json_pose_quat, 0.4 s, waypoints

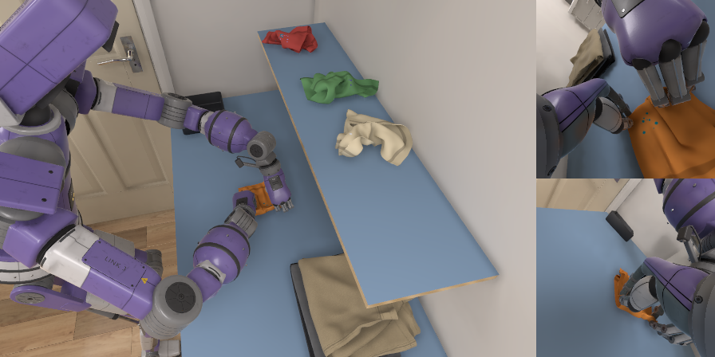R 470 17 787, 22 24 -94, 5 96 26, 0, tips 16 44 122, 19 56 125, 3 58 126, -13 60 122. L 577 20 786, 19 16 -97, -10 98 15, 0, tips 16 -40 124, 22 -55 124, 4 -55 126, -13 -60 122. Base. Camera 416 -625 1700, 13 64 -76, 97 -23 -3
{"right": {"position": [0.470, 0.017, 0.787], "rotation": [0.109, 0.041, 0.985, 0.127], "gripper": 0.000, "thumb": [0.016, 0.044, 0.122], "index": [0.019, 0.056, 0.125], "middle": [0.003, 0.058, 0.126], "ring": [-0.013, 0.060, 0.122]}, "left": {"position": [0.577, 0.020, 0.786], "rotation": [0.102, -0.044, 0.991, 0.078], "gripper": 0.000, "thumb": [0.016, -0.040, 0.124], "index": [0.022, -0.055, 0.124], "middle": [0.004, -0.055, 0.126], "ring": [-0.013, -0.060, 0.122]}, "base": [0.000, 0.000, 0.000]}

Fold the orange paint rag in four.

{"right": {"position": [0.471, -0.009, 0.795], "rotation": [0.108, 0.041, 0.985, 0.127], "thumb": [0.021, 0.059, 0.115], "index": [0.020, 0.041, 0.118], "middle": [0.004, 0.055, 0.126]}, "left": {"position": [0.578, -0.006, 0.795], "thumb": [0.018, -0.051, 0.120], "index": [0.020, -0.044, 0.120], "middle": [0.004, -0.054, 0.125]}}
